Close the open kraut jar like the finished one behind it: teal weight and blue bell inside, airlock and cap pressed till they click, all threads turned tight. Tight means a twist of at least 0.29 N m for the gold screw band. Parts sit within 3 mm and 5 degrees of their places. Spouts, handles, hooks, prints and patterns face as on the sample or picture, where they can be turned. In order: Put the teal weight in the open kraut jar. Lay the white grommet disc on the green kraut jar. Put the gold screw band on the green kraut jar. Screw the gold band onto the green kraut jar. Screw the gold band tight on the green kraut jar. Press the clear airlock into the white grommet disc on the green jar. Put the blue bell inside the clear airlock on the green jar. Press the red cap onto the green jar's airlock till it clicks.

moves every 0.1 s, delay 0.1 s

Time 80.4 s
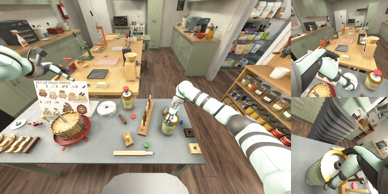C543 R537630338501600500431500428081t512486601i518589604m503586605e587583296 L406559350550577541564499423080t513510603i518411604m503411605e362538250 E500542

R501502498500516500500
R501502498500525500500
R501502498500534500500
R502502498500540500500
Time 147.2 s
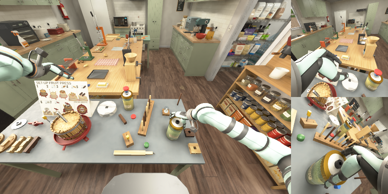C543 R544631331501600499445501583081t513489603i518590604m503588605e613591265 L406559350549577541564500423020t513484604i513438606m505463562e362542252 E500542

R501507500501529501500
R502507500501521500500
R502508500500517500500
R502509500499517500500
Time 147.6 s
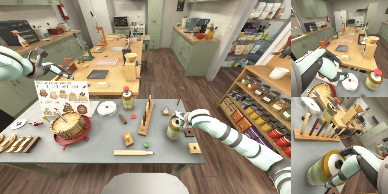C543 R544631332500600501474499597081t512489603i519590604m503588605e609597263 L406559350549577541564500423020t513484604i513438606m505463562e362542252 E500542

R502510500499517500500
R502511500499516500500
R502511500499516500500
R502511500499516499500
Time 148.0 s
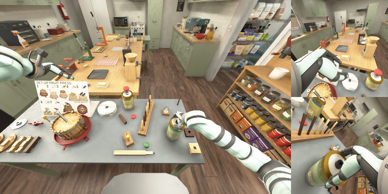C543 R544632332499600501498499600081t511489603i519590604m503588605e605602264 L406559350549577541564500423020t513484604i513438606m505463562e362542252 E500542

R502511499499517499500
R502511499499517500500
R503510499498517500500
R503510499498516500500t508548498
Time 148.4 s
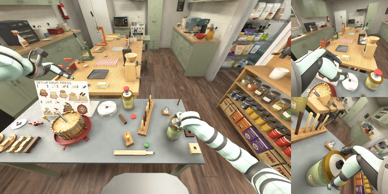C543 R544632332500600502524498597081t504490602i522590604m505589605e596609264 L407559350549577541564500423020t513484604i513438606m505463562e363542252 E500542

R503511499499511500500
hold
hold
R503510499498502500500
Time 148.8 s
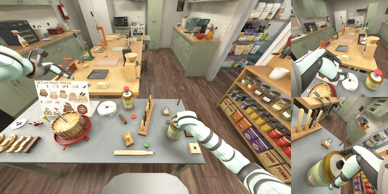C543 R544632332500600502532498595081t502491602i522590604m506590605e593611264 L407559350549577541564500423020t513484604i513438606m505463562e363542252 E500542

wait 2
R503508499t508536502i496474505m498483501
R503506499t502512503i498491503m499494501
R503504499t500499500i500501500m500501500
R502502498t500499500m500501499
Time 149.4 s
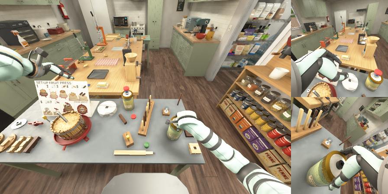C543 R544632332500600502532498595081t501490601i522591604m506590605e592612264 L407559350549577541564500423020t513484604i513438606m505463562e363542252 E500542

R502500498t501500501i500502499m500502499
R502497498t501501500i499502498m500502498
R501492498t502498499i498505496m500506496e499499504
R501487498t507490495i496514490m499511493
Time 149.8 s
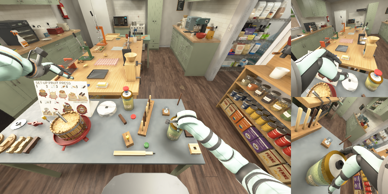C543 R544631331500600501533499594081t502487600i523592603m506592603e591612264 L406559350549577541564500423020t513484604i513438606m505463562e362542251 E500542

R501480499i495515488m498510494
R500475499t505493497i497507494m498505497
R501478499t506498499i499499500m499500500
R501484499t508500500i500496503m499499501
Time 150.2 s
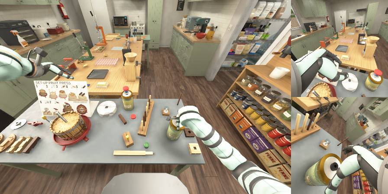C543 R544622331500600500534500594081t508478597i518605594m504602597e587612266 L406559350549577541564500423020t513484604i513438606m505463562e362542251 E500542

R501491499t505500500
R501497499t501501499
Ri500499501
hold
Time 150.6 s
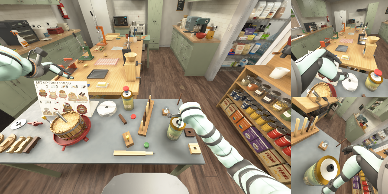C543 R544619331500600500534500594081t514478597i518601597m503601598e586613267 L406559350549577541564500423020t513484604i513438606m505463562e362542251 E500542

R501499499
R505496501
R510492503501500501500
R517489506502502503500
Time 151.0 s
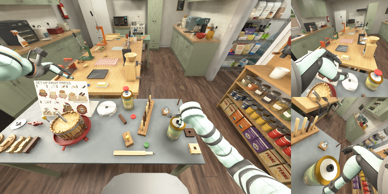C543 R545619331500600500534500594081t513479597i518600597m503601598e586612267 L406559350549577541564500423020t513484604i513438606m505463562e362542251 E500542

R523486508503504506500e518490498
R525484509505505509500
R525484509507506511500
R524486508508507513500
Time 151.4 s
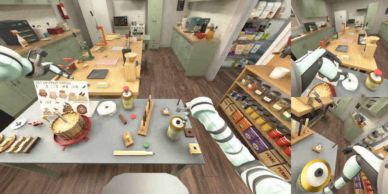C543 R554613336489599507540498592081t513479596i518600597m503601598e595608265 L406559350549577541564500423020t513484604i513438606m505463562e362542251 E500542

R524486507508508514500
R523486507508508513500
R522487508508508513500
R522487508508508513500
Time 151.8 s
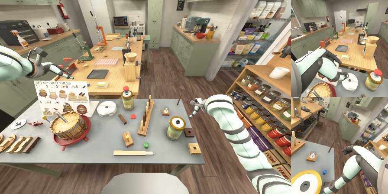C543 R564607340471594520551497586081t513479596i518600597m503601598e599608258 L406559350549577541564500423020t513484604i513438606m505463562e362542251 E500542

R522487507508507513500
R523486507508507513500
R524485508507507512500
R524485509506506510500
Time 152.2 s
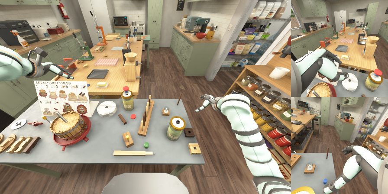C543 R573601344456583535560499580081t513479596i518600597m503601598e601609254 L406559350549577541564500423020t513484604i513438606m505463562e362542251 E500542

R523486509504504507500
R518489507503503503500
R512492504
R505494501
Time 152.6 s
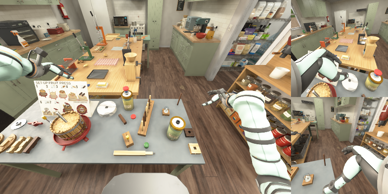C543 R582595349451577542565500576081t513479596i518600597m503601598e602607254 L406559350549577541564500423020t513484604i513438606m505463562e362542251 E500542

R501497499500500500500
hold
R500499499
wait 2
B499496500
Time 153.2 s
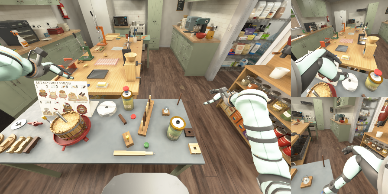C543 R583595349451577542565500576081t513479596i518600597m503601598e603607255 L406559350549577541564500423020t513484604i513438606m505463562e362542251 E500542

B495484500
B489469499
B485459499
B484456499
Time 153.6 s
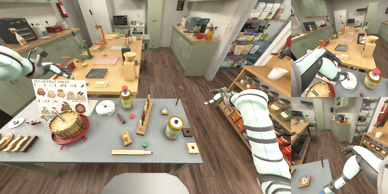C544 R584594348452577541565499576081t513479596i518600597m503601598e609607251 L408560349550577541564499423020t513484604i513438606m505463562e368541249 E500542

B486459500
B490470500
B495486500
B498490500
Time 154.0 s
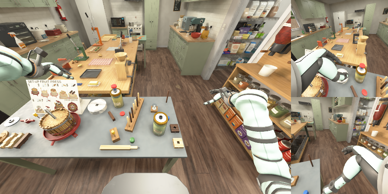C543 R581595349451576542565500576081t513479596i518600597m503601598e598607257 L405557350548577542564501423020t513484604i513438606m505463562e357542253 E500542

B498479500
B495464500
B493455500
B493455500
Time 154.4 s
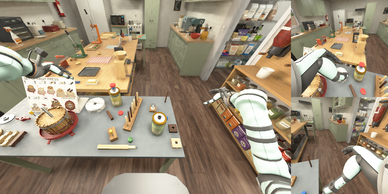C544 R585594348453578541565499576081t513479596i518600597m503601598e612607252 L408561349550576541564499423020t513484604i513438606m505463562e371542250 E500542

B495463500
B497478500
hold
hold
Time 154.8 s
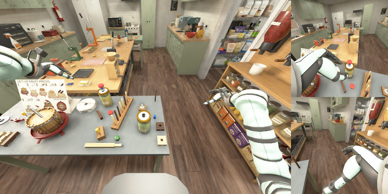C543 R581596349450576542565501576081t513479596i518600597m503601598e596607256 L405557350547578541564502423020t513484604i513438606m505463562e355542252 E500542

hold
hold
hold
hold
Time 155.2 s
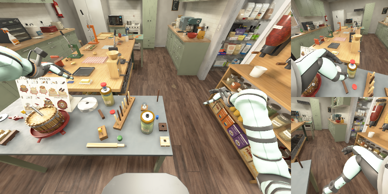C543 R584594349452577542565499576081t513479596i518600597m503601598e606607254 L407560350550577541564499423020t513484604i513438606m505463562e365542251 E500542

hold
hold
hold
R495497500500500500500
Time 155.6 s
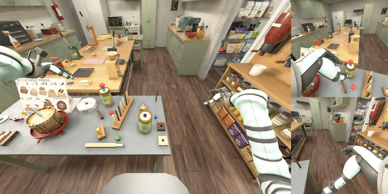C543 R582595349451577542565500576081t513479596i518600597m503601598e602607255 L406559350549577541564500423020t513484604i513438606m505463562e361542251 E500542

R499497498500500500500 L499498498
hold
Re502503503 Le500504501
R502499499e504505506 L502497499e501506502
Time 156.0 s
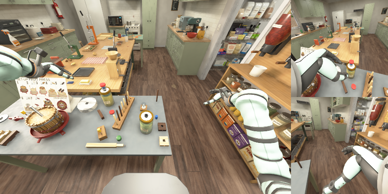C543 R583594349451577542565500576081t513479596i518600597m503601598e603607255 L406559350549577541564500423020t513484604i513438606m505463562e362542251 E500542

Re506506508 Le501507502
Re506506508 L499497499e501508502
Re507507509 Le501510502
R500496498e508507510 Le501510503
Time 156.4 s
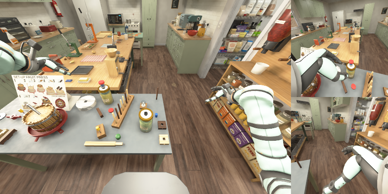C544 R583588347451577542565500576081t513479596i518600597m503601598e606604257 L406552348549577541564500423020t513484604i513438606m505463562e362539250 E500542

Re509507511 Le502512504
Re510506511 Le502513505
Re510506511 Le502514505
Re510505511 Le502514505
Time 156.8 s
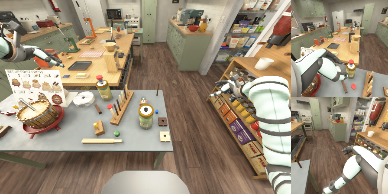C546 R583579344451577542565500576081t513479596i518600597m503601598e610597258 L406543345549577541564500423020t513484604i513438606m505463562e363535249 E500542

Re510505510 Le502514506
R500498499e510504510 Le502515507
Re510504509 Le502516508
Re510503509 Le502517509
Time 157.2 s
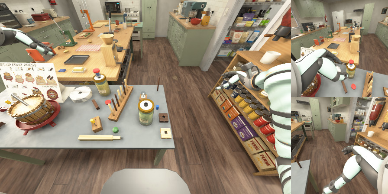C547 R583569340451577542565500576081t513479596i518600597m503601598e614589258 L406533341549577541564500423020t513484604i513438606m505463562e364532247 E500542

Re509503509 Le502517510
R500499499e508503508 Le502517510
Re507502506 L500499499e501514510
R500499498e505501505 Le501512508
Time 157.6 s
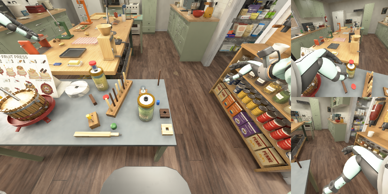C549 R583559335451577542565500576081t513479596i518600597m503601598e618580257 L406523336549577541564500423020t513484604i513438606m505463562e364529246 E500542

R500499498e503502503 Le501509507
Re502502503 L500500498
hold
hold
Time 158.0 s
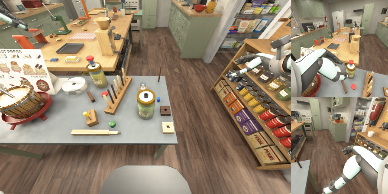C550 R583555333451577542565500576081t513479596i518600597m503601598e619576256 L406519334549577541564500423020t513484604i513438606m505463562e364527246 E500542

hold
hold
hold
Lt500503501i500496501m500500504
Lt500511501i501487501m499496519
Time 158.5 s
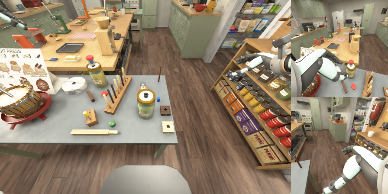C550 R583555333451577542565500576081t513479596i518600597m503601598e619576256 L406519334549577541564500423020t513484604i513438606m505463562e364527246 E500542

Lt500520500i504480500m498477537
Lt500523498i505478497m499456537
Li506485497m500452524
Lt500510498m502468507
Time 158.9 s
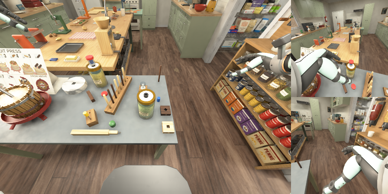C550 R583555333451577542565500576081t513479596i518600597m503601598e619576256 L406519334549577541564500423056t512501605i516419606m503446598e364527246 E500542

L500499499m502483500
hold
hold
Lm500499500
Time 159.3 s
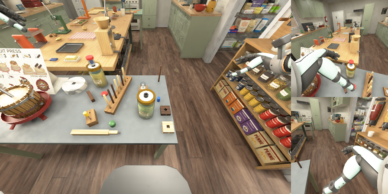C550 R583555333451577542565500576081t513479596i518600597m503601598e619576256 L406519334549577541564500423080t512511603i520411604m505411605e364527246 E500542

hold
hold
L505503501t500496501i500507501m500505500
L510509504t500491501i500513501m500511500
L516515508500502502500t500487501i500514501m500513500
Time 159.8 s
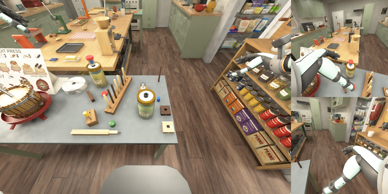C550 R583555333451577542565500576081t513479596i518600597m503601598e619576256 L408521335549577541564500423078t512507604i520418605m505415605e365528248 E500542

L522521511499504503500t500488500i500505500m500511500
L529528514498506505500t500495500i500504500m500506500
L534532517498508507500i500501500m500501500
L537533518497510509500t500494500i500505500m500504500
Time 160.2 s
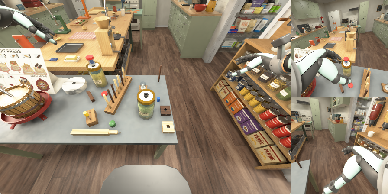C550 R583555333451577542565500576081t513479596i518600597m503601598e619576256 L420534341546582535557503418059t512497604i520425605m505425605e367535260 E500542

L538534519497510509500t500498500i500501500m500501500
L538535519498510509500
L537535518498511509500
L537534518497511509500
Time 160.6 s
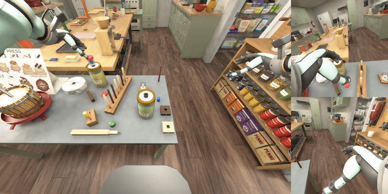C550 R583555333451577542565500576081t513479596i518600597m503601598e619576255 L437550350538589524542506410055t512495604i520427605m505426605e376544276 E500542

L537535518497510509500
L537535518498510509500
L537535519498510509500e533524528
L537535519497510509500
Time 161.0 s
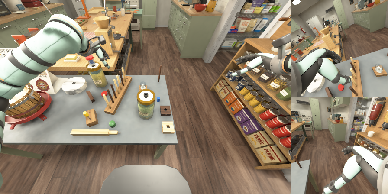C550 R583555333451577542565500576081t513479596i518600597m503601598e619576255 L451564357529594516529507404056t512495604i520427605m505426605e385550286 E500542

L537535518497510509500
L537534518498510508500
L536535518498510508500
L536535518498511509500
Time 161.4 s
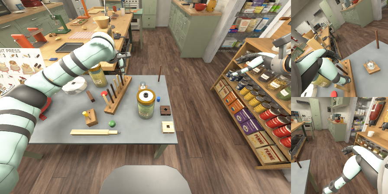C551 R583555333451577542565500576081t513479596i518600597m503601598e619576255 L469582366516598506510505401056t512495604i520427605m505426605e405560298 E500542

L536535519498511509500
L535534519498509508500
L533533518498508507500
L527530514499507505500
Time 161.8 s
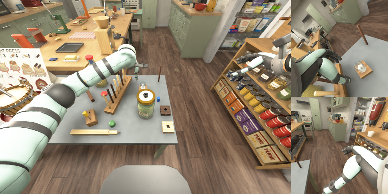C551 R583555333451577542565500576081t513479596i518600597m503601598e619576255 L483596373505600501496501400056t512495604i520427605m505426605e420563302 E500542

L519527509500505503500
L509520505500502502500
L502514502
L499507500
